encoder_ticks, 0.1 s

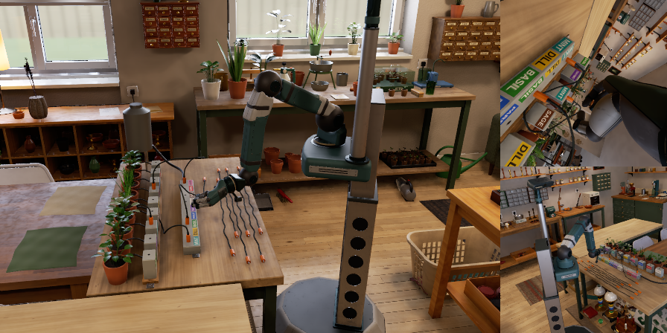R joints -42 54 119 -72 -80, 524 383 134, 96 8 -26, -8 100 2, 4, tips 18 33 106, 18 61 108, 6 44 74. Torso joints 715. Base. Camera -10 1789 909, 20 -90 -39, -98 -22 1
1566,2661,3405,1230,1135,4,18,33,106,18,61,108,6,44,74,715,0,0,2048

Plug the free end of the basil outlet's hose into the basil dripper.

1568,2536,3456,1311,1146,4,18,33,107,18,62,108,7,44,74,715,0,0,2048
